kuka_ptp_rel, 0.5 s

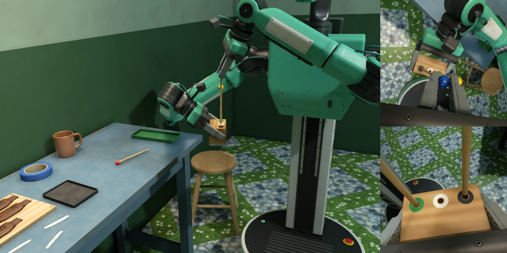R joints 22 53 -10 118 -64 98 -61, 416 -253 170, -28 75 -60, 94 35 0, 96. L joints 93 -7 -61 88 -87 91 38, 441 -238 377, -7 -47 -88, -84 -46 31, 16. Torso joints 591. Camera 1425 141 583, -84 -42 -34, -44 90 -4

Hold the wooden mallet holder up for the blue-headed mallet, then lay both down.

R: GRIP(85.9)
L: PTP_REL {A1 -1.22, A2 0.39, A3 -1.04, A4 0.96, A5 -0.85, A6 -0.93, A7 -0.01}
L: GRIP(0.0)
